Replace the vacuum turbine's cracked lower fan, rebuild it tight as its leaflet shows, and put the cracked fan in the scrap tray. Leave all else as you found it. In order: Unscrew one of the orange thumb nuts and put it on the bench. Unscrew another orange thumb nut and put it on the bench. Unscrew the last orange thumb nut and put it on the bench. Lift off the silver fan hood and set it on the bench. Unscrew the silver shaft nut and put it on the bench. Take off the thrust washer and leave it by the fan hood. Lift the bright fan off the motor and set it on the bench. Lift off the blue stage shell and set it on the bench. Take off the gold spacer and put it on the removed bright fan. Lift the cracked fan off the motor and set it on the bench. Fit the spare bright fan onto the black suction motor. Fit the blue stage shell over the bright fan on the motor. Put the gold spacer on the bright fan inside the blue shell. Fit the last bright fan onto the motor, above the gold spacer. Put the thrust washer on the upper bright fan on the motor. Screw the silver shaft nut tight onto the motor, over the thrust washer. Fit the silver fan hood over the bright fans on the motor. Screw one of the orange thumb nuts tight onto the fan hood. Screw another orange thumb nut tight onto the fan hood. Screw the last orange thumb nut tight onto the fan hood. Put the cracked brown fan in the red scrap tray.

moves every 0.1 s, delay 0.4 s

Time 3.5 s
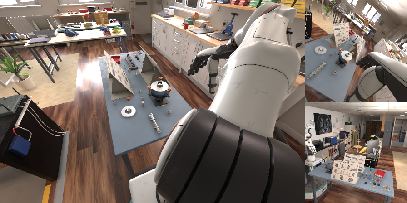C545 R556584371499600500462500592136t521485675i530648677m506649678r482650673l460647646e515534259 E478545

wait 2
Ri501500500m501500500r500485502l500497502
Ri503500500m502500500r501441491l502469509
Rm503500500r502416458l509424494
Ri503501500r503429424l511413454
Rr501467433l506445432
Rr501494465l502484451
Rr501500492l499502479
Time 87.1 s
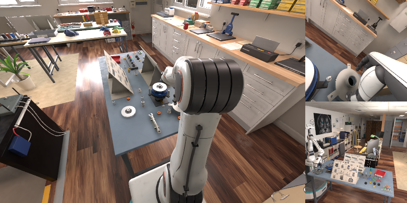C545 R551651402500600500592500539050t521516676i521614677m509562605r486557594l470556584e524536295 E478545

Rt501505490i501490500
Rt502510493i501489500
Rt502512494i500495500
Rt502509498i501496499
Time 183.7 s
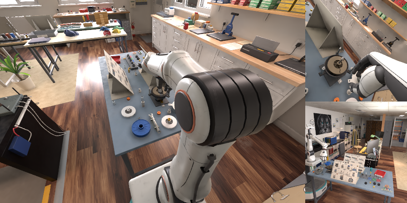C545 R517626408501600499568500573032t521540677i534593678m509594678r486558593l470555585e520534286 E478545

R496515515
R498523506
R500528501
R500529499
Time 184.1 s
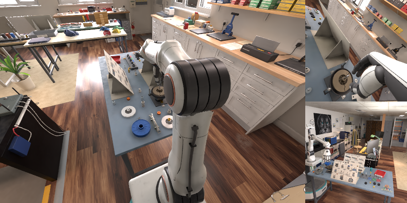C545 R512623425500600498562501579032t521540677i534593678m509594678r486558593l470555585e518537299 E478545

R500526498
R500523498
R501517498
R501511499
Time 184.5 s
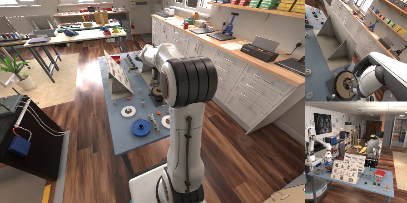C545 R511633428501600499561500579032t521540677i534593678m509594678r486558593l470555585e517539303 E478545

R500504499
hold
hold
R501500499
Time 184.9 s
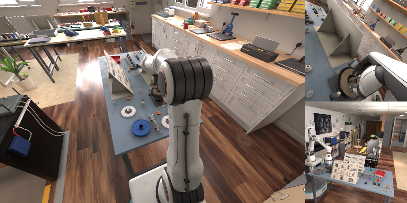C545 R511642428501600500561500579032t521540677i534593678m509594678r486558593l470555585e516539306 E478545

hold
hold
Rt500506500i500493500m500494500
Rt500512500i500488500m500488500
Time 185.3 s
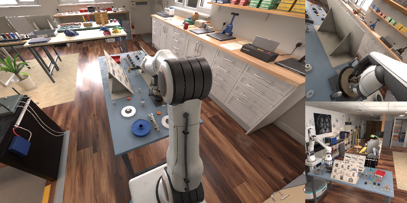C545 R511643428501600500561500579032t521540677i534593678m509594678r486558593l470555585e516540306 E478545

Rt500509500i500491500m500491500
Rt501509498i499495498m499496498r500500499l500500498
Rt501516495i498493497m499493496r500500496l501500496
Rt502522492i498491496m499490495
Rt501520493r500500496l501501496
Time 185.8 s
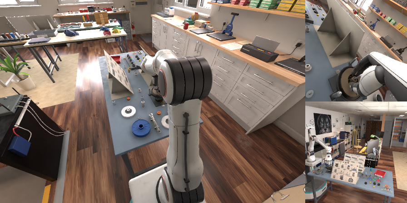C545 R511643428500600500561500579017t521547677i534585679m509586679r486558593l470555585e516540306 E478545

Rm500489495r500500496l501501496
Rt501517495i499493498m500490496r500500496
Rt500515495i499494498m500491496r500501496l500501497
Rt500512496i499495498m499492497r500501496l500501497
